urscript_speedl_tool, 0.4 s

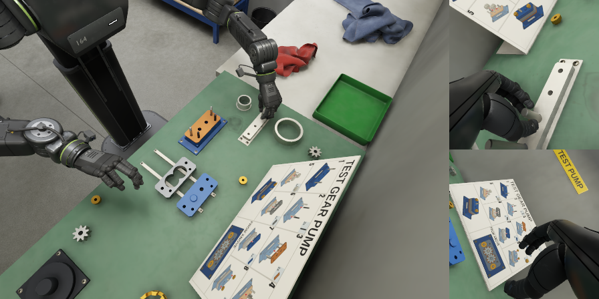R -205 523 178, 48 72 -49, 82 -57 -4, 48, tips 12 9 104, 20 70 105, 5 70 105, -9 34 56, -18 33 50. L 163 642 490, 0 100 0, -39 0 92, 15, tips 13 -25 104, 20 -52 106, 6 -53 105, -8 -34 55, -18 -33 50. Base. Camera 690, 4 88 47, 100 -4 0

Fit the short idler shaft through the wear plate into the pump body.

speedl(in_tool([0.000, 0.000, 0.000, 0.00, 0.00, 0.00]), a=5) # right
rq_move(104) # right
set_thumb([0.000, 0.000, 0.000]) # right
set_index([0.000, 0.000, 0.000]) # right
set_middle([0.000, 0.000, 0.000]) # right
set_ring([0.000, 0.000, 0.000]) # right
set_little([0.000, 0.000, 0.000]) # right
speedl(in_tool([0.000, 0.000, 0.000, 0.00, 0.00, 0.00]), a=5) # left
rq_move(248) # left
set_thumb([0.000, -0.010, 0.000]) # left
set_index([0.000, 0.019, -0.002]) # left
set_middle([0.000, 0.017, 0.000]) # left
set_ring([0.000, 0.000, 0.000]) # left
set_little([0.000, 0.000, 0.000]) # left
set_base([0.000, 0.000, 0.000])
